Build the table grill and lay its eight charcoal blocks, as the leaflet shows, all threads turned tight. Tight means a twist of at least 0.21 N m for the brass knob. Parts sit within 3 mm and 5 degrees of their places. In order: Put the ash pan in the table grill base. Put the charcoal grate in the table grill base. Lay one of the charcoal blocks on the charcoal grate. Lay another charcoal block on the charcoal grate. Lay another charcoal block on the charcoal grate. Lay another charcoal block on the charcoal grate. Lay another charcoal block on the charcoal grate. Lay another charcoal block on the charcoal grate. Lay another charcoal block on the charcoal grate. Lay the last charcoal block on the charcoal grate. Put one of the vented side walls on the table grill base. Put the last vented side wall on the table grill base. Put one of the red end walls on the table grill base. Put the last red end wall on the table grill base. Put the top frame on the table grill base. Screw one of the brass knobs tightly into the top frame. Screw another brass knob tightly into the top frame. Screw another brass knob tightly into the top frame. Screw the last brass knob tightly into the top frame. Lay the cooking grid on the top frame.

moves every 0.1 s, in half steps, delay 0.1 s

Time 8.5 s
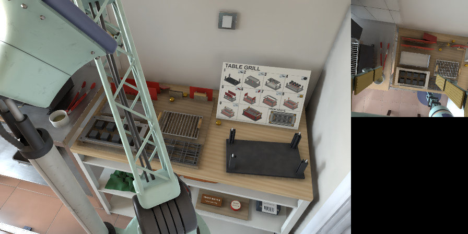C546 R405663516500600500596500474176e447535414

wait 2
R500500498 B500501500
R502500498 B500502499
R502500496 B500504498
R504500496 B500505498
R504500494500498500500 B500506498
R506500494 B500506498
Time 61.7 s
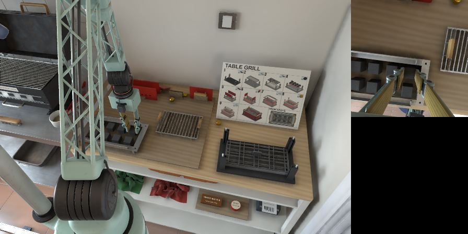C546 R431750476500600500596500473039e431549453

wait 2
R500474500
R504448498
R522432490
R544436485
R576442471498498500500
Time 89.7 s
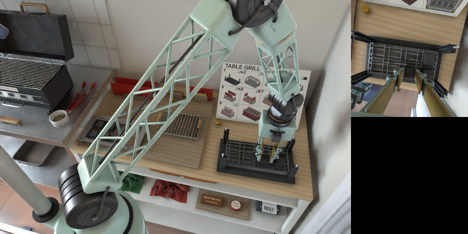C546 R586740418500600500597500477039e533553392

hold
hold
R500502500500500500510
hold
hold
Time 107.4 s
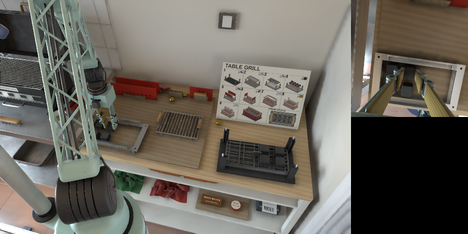C546 R400750484500600500597500474039e407551453

hold
hold
R500500500500500500490
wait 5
R500474500
R504448498
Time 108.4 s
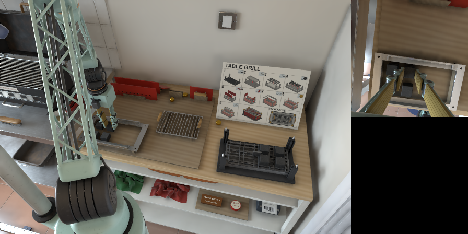C546 R400750484500600500597500474039e407551453

R522432490
R544436485
R574442471
R599450463
R615462458
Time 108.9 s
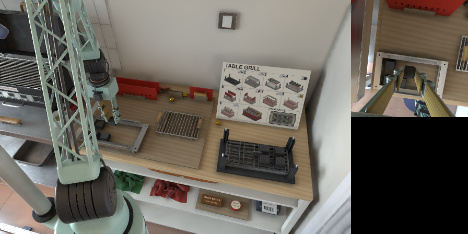C546 R409734481499600501597501474039e415539440

R619470456
R619476454
R619480456
R619482454498498494500
R619486454
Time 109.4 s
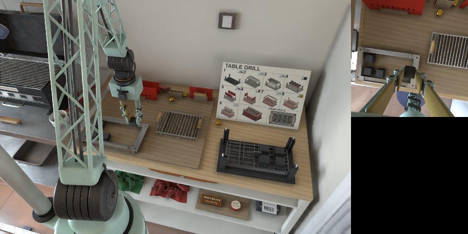C546 R440726469497600501597503474039e438530429

R619488454
R621492454
R621492454
R621494454496500494500
R621496454
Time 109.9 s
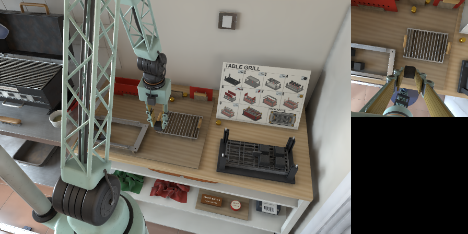C546 R471723458497600502597503475039e459527419

R623496454496498494500
R623498454
R621500454
R623502452
R621500454
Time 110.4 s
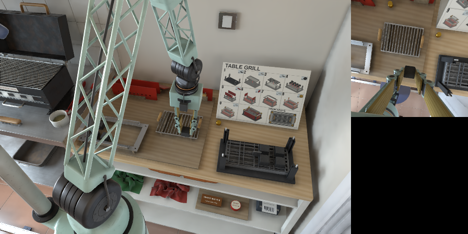C546 R503722446497600501597503476039e479528409

R621504454
R621506454
R623508454496498494500
R623508454
R621514454
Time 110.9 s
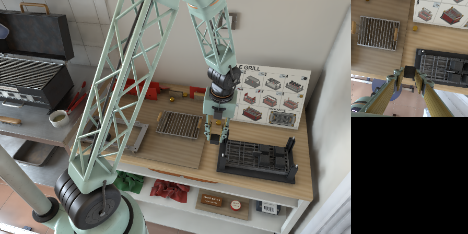C546 R535722434497600501597503477039e498532399

R617516456
R603518459
R588520465
R566524475
R546524485
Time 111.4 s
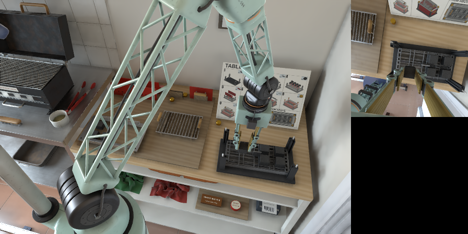C546 R563726423497600501597503477039e515539393

R522522492
R508518498
R502510500
R500504500
hold
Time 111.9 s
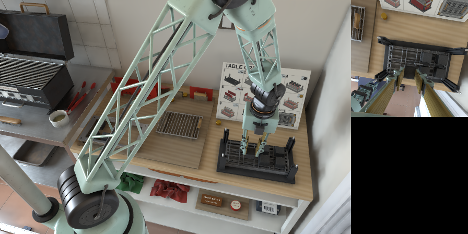C546 R569731421500600500597500477039e520543393

hold
R500520502
R502538502500498502500
R502544502
R500532500
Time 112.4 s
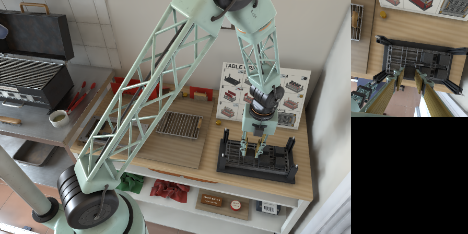C546 R569735421499600499597501478039e523546395

R500522500
R500516500
R500508500
hold
hold
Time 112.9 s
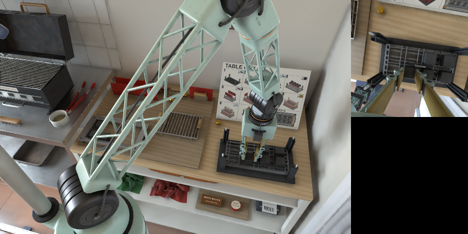C546 R569741421499600500598501478039e526550397

R500500500
hold
hold
hold
R500500500500500500510
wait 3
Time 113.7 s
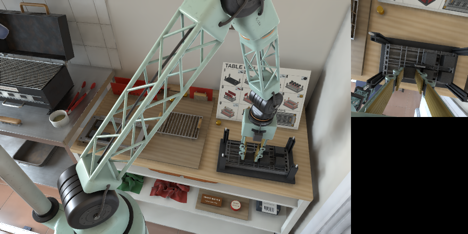C546 R569741421499600500598501478049e526550397

hold
hold
R500482500
R498466500
R486462504
R468474510
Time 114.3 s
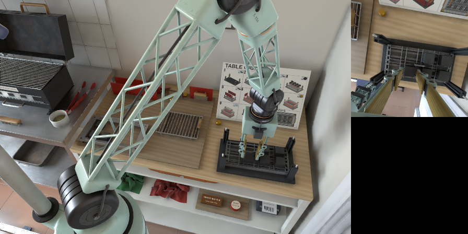C546 R569736421499600500598501478049e524547395

R440482517
R414484525500502500500
R396488533
R386490534
R380492534
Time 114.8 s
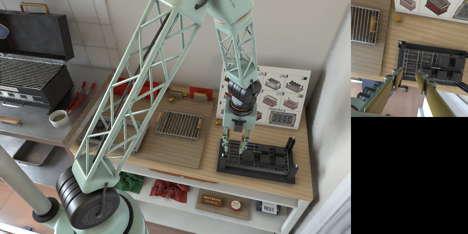C546 R549732427501600500597499477049e512540399

R380494534
R380494534
R382496534502502504500
R382498534
R380498534
